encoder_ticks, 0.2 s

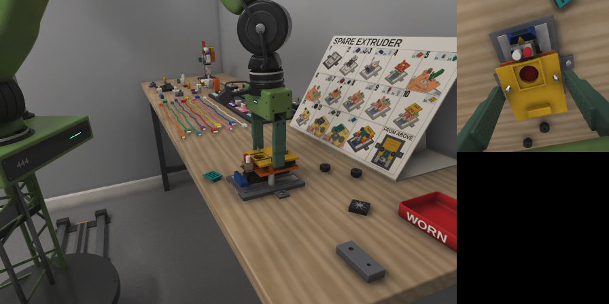R joints 5 39 111 -1 30 -35, 795 -62 66, 0 -1 -100, -51 86 -1, 82. Torso joints 597. Base. Camera 846 -644 317, -21 90 -38, 98 20 -7
2101,2491,3315,2039,2387,1651,82,597,0,0,2048

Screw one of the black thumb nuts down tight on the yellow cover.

2101,2488,3315,2039,2390,1651,90,597,0,0,2048
